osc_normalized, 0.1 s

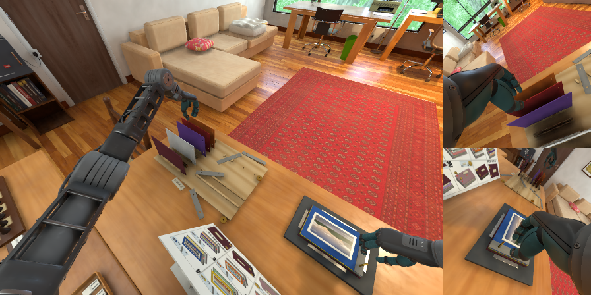R 478 -354 90, -4 1 -100, 35 94 -1, 21, tips 15 29 124, 24 65 125, 7 65 125, -10 40 66. L 758 384 189, -6 0 -100, -96 28 6, 20, tips 15 -29 124, 24 -64 125, 6 -65 125, -10 -40 66. Base. Camera 233 28 665, 62 24 -75, 36 -93 0

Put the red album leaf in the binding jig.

[0.000, 0.001, 0.047, 0.000, 0.000, 0.000, 0.57, 0.000, 0.000, 0.000, 0.000, 0.000, 0.000, 0.000, 0.000, 0.000, 0.000, 0.000, 0.000, 0.000, 0.000, 0.000, 0.000, 0.000, 0.000, 0.59, 0.000, 0.000, 0.000, 0.000, 0.000, 0.000, 0.000, 0.000, 0.000, 0.000, 0.000, 0.000, 0.000, 0.000, 0.000]
